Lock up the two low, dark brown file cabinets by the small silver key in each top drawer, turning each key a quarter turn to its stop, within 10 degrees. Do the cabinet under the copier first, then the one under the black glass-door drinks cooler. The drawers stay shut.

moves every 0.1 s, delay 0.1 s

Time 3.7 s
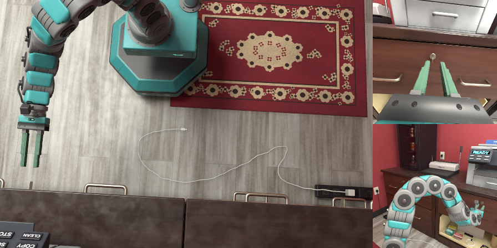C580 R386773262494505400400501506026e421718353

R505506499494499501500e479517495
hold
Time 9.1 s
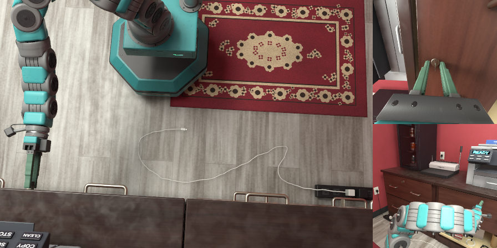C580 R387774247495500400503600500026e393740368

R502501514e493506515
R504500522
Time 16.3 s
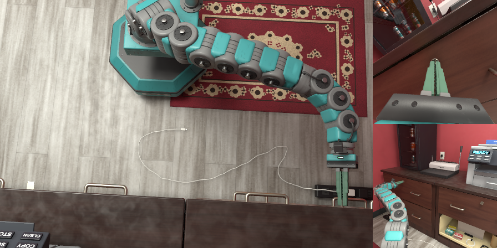C580 R616774236495501400430572504002e570770337

R501500498497501452500e489507494
R502500498497501458500e492507495
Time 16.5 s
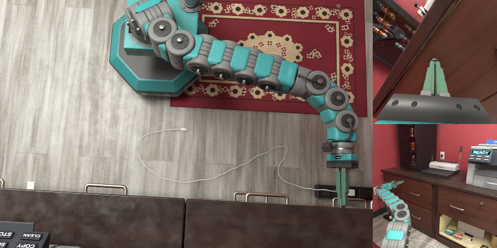C580 R616774236495501400460592502002e569774335

R503500499498500466500
R502500499498501474500
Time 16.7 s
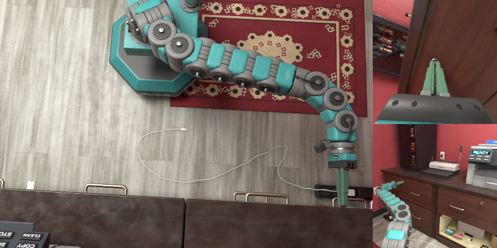C580 R616774236495501400485599501002e568778334

R502500499498501481500
R502500499499501489500
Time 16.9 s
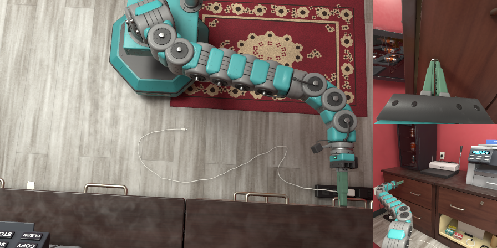C580 R616774236495500400500600500002e568782334

hold
hold
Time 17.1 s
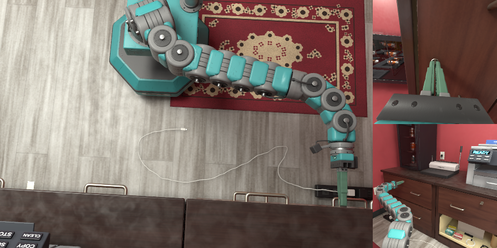C580 R616774236495500400501600500002e568782334

R502500499500500498524
hold
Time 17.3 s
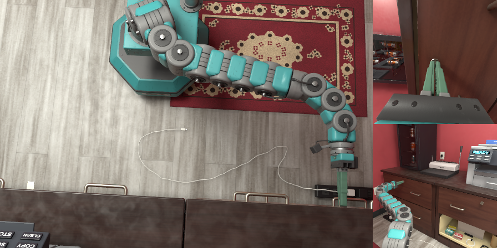C580 R616774236495500400501600500002e568782334

hold
hold
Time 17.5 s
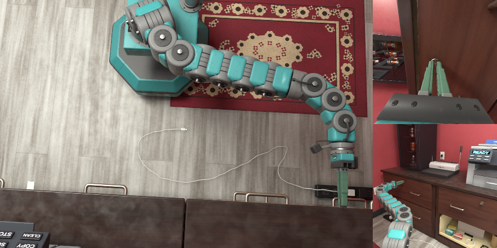C580 R616774235495500400502600500017e568782334

hold
hold
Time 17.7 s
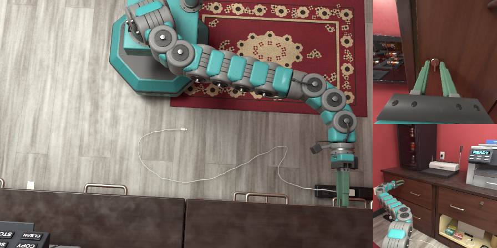C580 R616774235495500400503600500026e568782334

R502501503500500500504
R502501509
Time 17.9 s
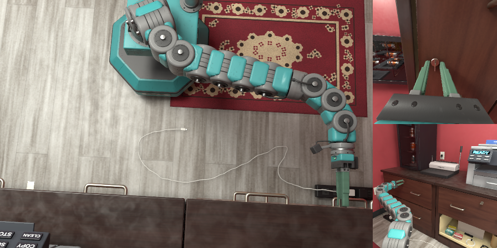C580 R616774236495500400503600500030e568782334

R502500517500500500518
R502500526
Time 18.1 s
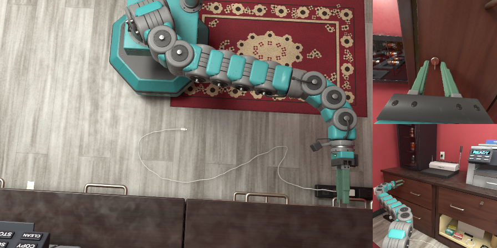C580 R616774239496500400503600500039e567782336

R503501535500501500529
R504502541
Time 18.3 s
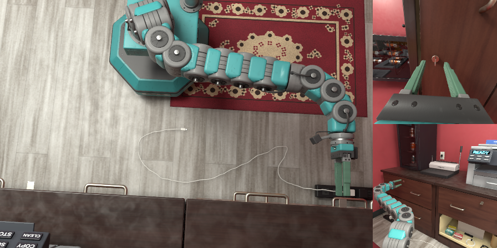C580 R617774247495500400503600500057e566781340

R506502539500500500523
R504501527
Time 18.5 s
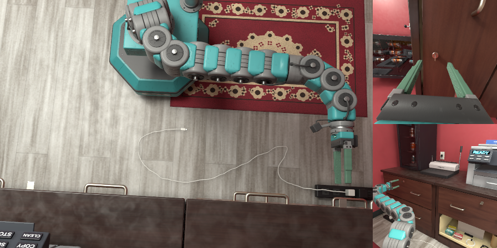C580 R617774256496500400503600500075e566780345

R502501516
R500502512e494464513
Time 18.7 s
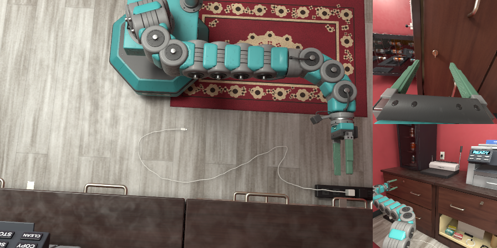C580 R618774259496500400503600500080e565778348

R501500513e495468516
R502501513e495478514
